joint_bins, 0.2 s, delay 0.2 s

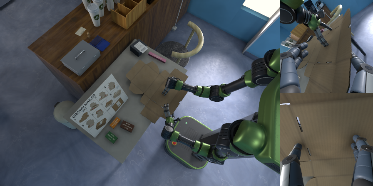R joints -22 9 89 -40 -108 -74, 502 -123 796, 7 0 -100, 2 100 1, 126, tips 0 -76 145, 12 75 146, -12 74 146. L joints 8 -21 106 49 -91 -48, 394 58 847, 53 -83 -19, -58 -19 -79, 101, tips 0 62 144, 12 -56 147, -12 -56 147. Torso joints 633. Base. Camera 389 567 2170, 19 -34 -92, -82 -57 4

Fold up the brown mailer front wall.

128 128 128 128 128 128 239 128 128 128 128 128 128 128 128 128 129 141 118 139 121 160 180 128 125 128 128 128 128 128 128 128 128 128 128 128
